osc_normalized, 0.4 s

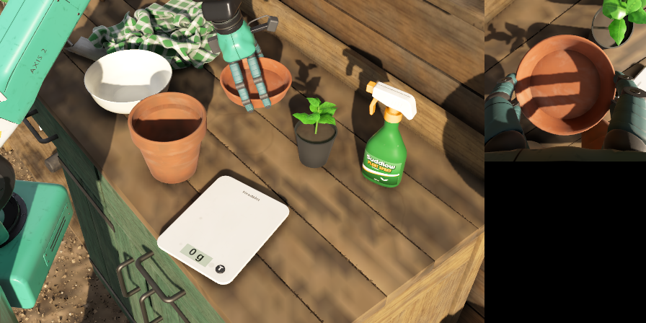R 536 -372 135, 7 -32 -95, -98 -21 0, 126, tips 19 -78 144, 18 77 144, -18 72 144, -18 -75 143. Camera -521 -507 971, 70 11 -71, 14 -99 -2

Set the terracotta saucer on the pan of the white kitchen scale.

[-0.048, 0.001, 0.134, 0.001, 0.002, -0.021, -0.97, 0.000, 0.000, 0.000, 0.000, 0.000, 0.000, 0.000, 0.000, 0.000, 0.000, 0.000, 0.000]
